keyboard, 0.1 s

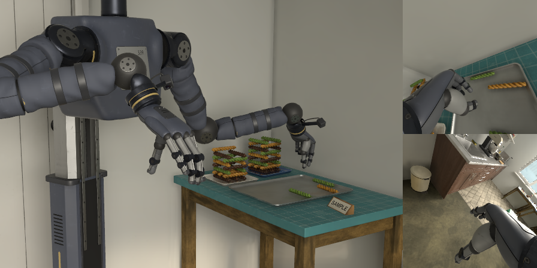R -50 257 1095, 0 100 0, 82 0 -57, 96, tips 15 -12 123, 21 106 124, 4 106 125, -13 107 122, -28 104 102. L 385 444 2040, -1 100 0, -57 0 -82, 10, tips 15 -29 125, 15 -65 126, 6 -43 74, -10 -40 66, -22 -39 60. Base. Camera 541, 0 16 99, 100 0 0

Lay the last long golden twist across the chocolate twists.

L> d16 f11 s9 e5
